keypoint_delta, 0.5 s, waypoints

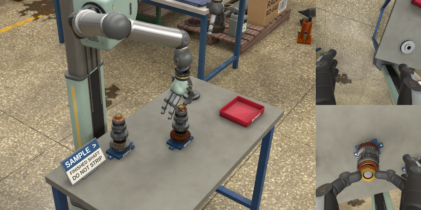R 100 1044 1534, 0 100 0, -80 0 -60, 22, tips 0 -21 129, 23 78 145, 0 19 130, -23 79 144. L 300 943 2132, 0 100 0, -43 0 -91, 126, tips 0 76 145, 23 -74 147, 0 -74 147, -23 -74 147. Base. Camera 2048, 0 56 83, 100 0 0

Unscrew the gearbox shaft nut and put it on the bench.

R501498498463501503539501499t500515492i500500500m500476485r500500500 L500500499500500501500500501 B500500500
